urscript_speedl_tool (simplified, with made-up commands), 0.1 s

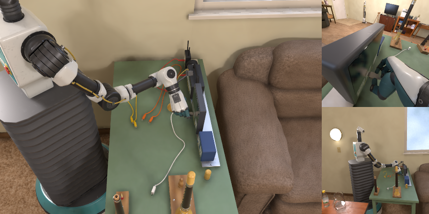R 152 1117 907, 45 90 -1, 9 -6 -99, 6, tips 17 32 107, 18 63 109, 7 44 63, -10 43 56, -21 42 51. Base. Camera 1922, 1 76 65, 100 -1 0

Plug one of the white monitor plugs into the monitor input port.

speedl(in_tool([0.008, 0.002, 0.004, -0.05, 0.00, 0.10]), a=5)
rq_move(255)
set_thumb([0.000, 0.000, 0.000])
set_index([0.000, 0.000, 0.000])
set_middle([0.000, 0.000, 0.000])
set_ring([0.000, 0.000, 0.000])
set_little([0.000, 0.000, 0.000])
set_base([-0.002, 0.002, 0.00])
